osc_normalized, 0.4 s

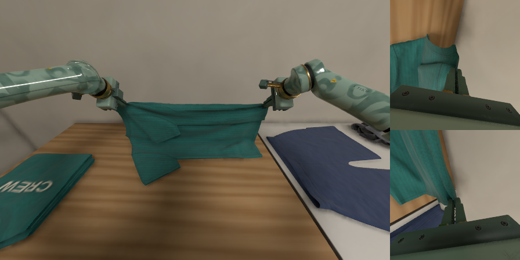R 749 -314 242, 72 1 -70, 70 -1 72, 4. L 749 315 243, 72 -1 -69, 69 1 72, 4. Base. Head 0 34. Camera 206 0 475, 83 0 -56, 0 -100 0

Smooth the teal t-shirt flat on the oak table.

[-0.143, 0.001, -0.135, 0.000, 0.000, 0.000, 0.90, -0.142, 0.004, -0.131, 0.000, 0.000, 0.000, 1.00, 0.000, 0.000, 0.000, 0.000, 0.000]
